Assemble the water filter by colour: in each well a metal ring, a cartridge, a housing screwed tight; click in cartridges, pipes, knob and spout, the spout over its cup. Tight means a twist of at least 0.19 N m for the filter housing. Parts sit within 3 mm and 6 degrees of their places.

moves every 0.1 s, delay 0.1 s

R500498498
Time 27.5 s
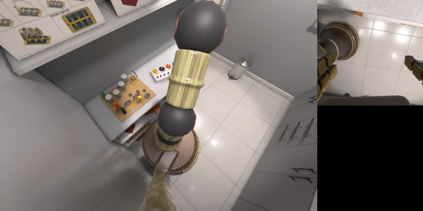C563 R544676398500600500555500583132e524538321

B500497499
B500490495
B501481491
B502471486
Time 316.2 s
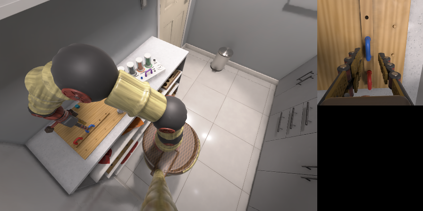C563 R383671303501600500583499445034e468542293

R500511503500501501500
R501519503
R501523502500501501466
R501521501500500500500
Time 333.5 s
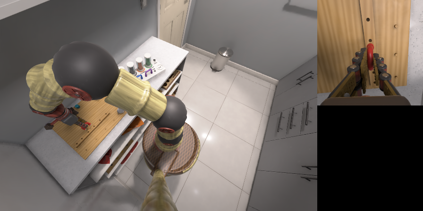C563 R384671308499600499579500439010e469542294

R532493547501504499500
R531493548501504499500
R531494548501504500500
R532494547501504500500
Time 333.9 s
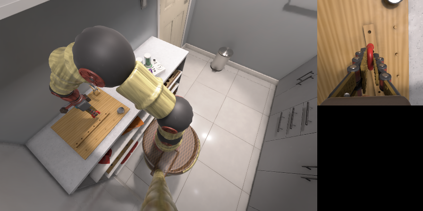C563 R396668328499600499575500434010e477539300

R532493547501503500500
R531493548502503499500
R531494548502504499500
R531494548501504499500
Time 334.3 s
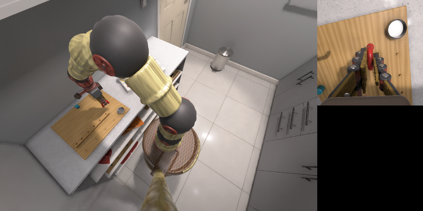C563 R408666347499600500572501430010e484537304

R531495548501504500500
R531495548501504500500
R531497548501504500500
R531498548501504499500
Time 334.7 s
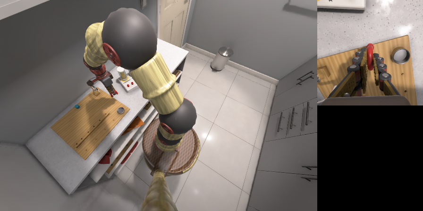C563 R421665367498600500568501426010e488537310

R531499548501504499500
R531500548502503500500
R531502546502503500500
R527505541502503500500
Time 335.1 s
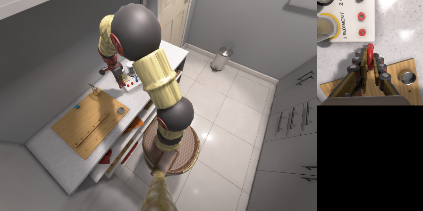C563 R433665386498600501564502423010e490538317

R521508534501503499500
R513511521
R506511509
R502506501
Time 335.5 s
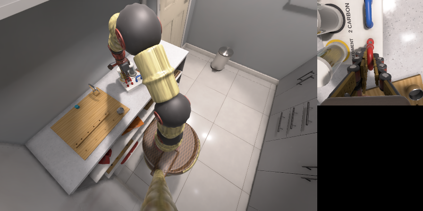C563 R441670398499600501561501421010e490541325

hold
hold
R500499499
hold
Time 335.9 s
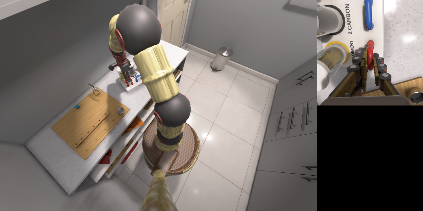C563 R441671399499600502561502421010e490541326

hold
R500499498
hold
hold
